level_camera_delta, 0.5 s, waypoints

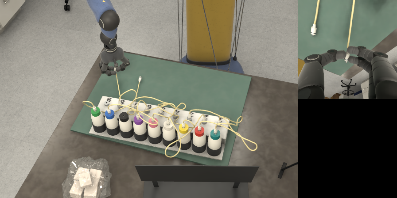R -289 1480 1429, -3 99 14, -97 0 -24, 3, tips 0 -14 160, 15 9 161, -15 13 161. Base. Camera 1548, -6 77 64, 100 8 0

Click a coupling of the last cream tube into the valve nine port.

R480492582501500500497t500515490i500488492m500486492 B500500499
